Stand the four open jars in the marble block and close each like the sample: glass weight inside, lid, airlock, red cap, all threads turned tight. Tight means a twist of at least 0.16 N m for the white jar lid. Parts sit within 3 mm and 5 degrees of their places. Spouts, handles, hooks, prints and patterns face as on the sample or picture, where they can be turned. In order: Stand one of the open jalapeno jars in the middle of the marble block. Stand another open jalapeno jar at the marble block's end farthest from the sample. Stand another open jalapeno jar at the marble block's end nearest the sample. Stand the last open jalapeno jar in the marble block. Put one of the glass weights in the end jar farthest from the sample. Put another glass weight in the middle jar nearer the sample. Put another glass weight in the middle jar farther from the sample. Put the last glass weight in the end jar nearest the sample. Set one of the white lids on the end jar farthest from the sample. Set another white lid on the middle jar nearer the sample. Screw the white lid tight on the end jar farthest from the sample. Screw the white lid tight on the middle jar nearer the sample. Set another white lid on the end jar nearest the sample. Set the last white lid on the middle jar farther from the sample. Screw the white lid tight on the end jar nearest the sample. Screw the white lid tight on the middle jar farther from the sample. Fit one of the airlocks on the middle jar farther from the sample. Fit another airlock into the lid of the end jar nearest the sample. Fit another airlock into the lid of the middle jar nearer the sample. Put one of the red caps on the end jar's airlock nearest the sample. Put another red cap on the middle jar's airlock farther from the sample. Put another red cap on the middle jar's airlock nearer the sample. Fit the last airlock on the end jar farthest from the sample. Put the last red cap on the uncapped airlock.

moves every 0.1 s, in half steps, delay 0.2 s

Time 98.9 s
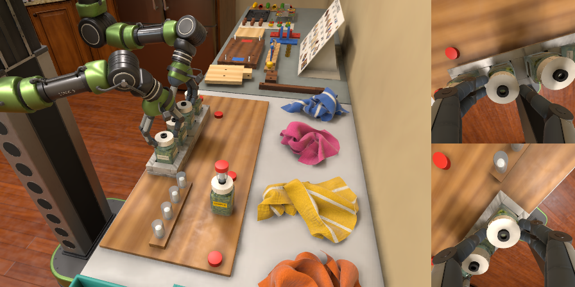C538 R457631423499600499418499443052t500465645i512534646m488535647e357579401 L468630466500600500449501414052t500535645i512466646m488466647e396580510

R500496502502352500500 L498498498500354498500m500499500
R500498502502354500500 L500498498498356498500
R500498502502360502500t500501500i500499500m500499500 L500498500497360496500t500499500i500501500m500501500
R498498500502390502500t500505500i500495500m500495500 L502496498497390496500t500495500i500505500m500505500
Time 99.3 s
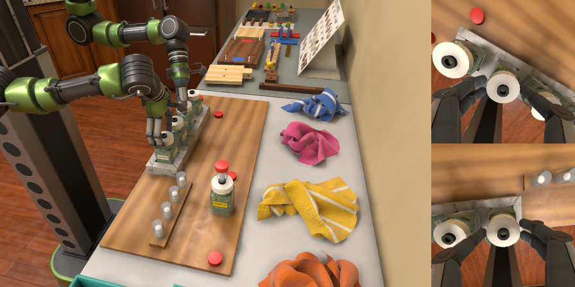C538 R457630423500600499484499401054t500464645i512535646m488535647e366580403 L468630467499600502527502404055t500536645i512465646m488464647e385579514

R498498500500434502500 L500496498
R498498500500498500500t500505500i500495500m500495500 L498498498498498498500t500495500i500505500m500505500
R498500500500558500500t500501500i500499500m500499500 L496500499500558498500t500499500i500501500m500501500
R498502500500604500500t500505499i500497499m500496499 L496502499500604500500t500495499i500503500m500505499
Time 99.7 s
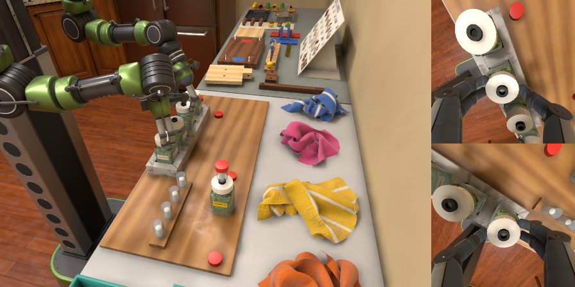C538 R457630423501600499539499408049t500467645i512532647m488533647e377579403 L468630467500600500574500432048t500533645i512468646m488467647e379578519

R498502498500632500500t500509498i500494499m500492498 L496500499500632500500t500491498i500506499m500507498
R498502498500644500500t500511498i500492499m500490498 L498500498498644500500t500488497i500508498m500508498
R498500498502648498500t500511498i500492499 L498500498498648500500
R498500498501646496500 L498500498498646500500t500488498i500508499m500509499
